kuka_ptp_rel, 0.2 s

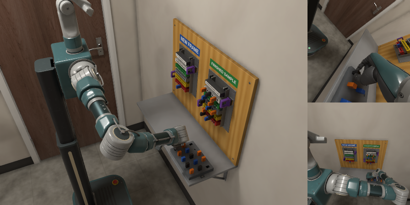R joints 24 81 -51 100 119 -49 -104, 412 -321 946, 26 2 -96, -5 100 0, 0, tips 15 37 124, 17 58 125, 6 44 67, -9 40 59, -21 40 54. Torso joints 837. Base. Camera 10 -1183 1974, 26 74 -62, 94 -35 -3

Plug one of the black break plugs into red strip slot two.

PTP_REL {A1 0.36, A2 0.49, A3 0.32, A4 0.57, A5 0.05, A6 -0.41, A7 0.64}
GRIP(0.3)
SET_ring({ring_x -1.0, ring_y 0.9, ring_z -1.5})
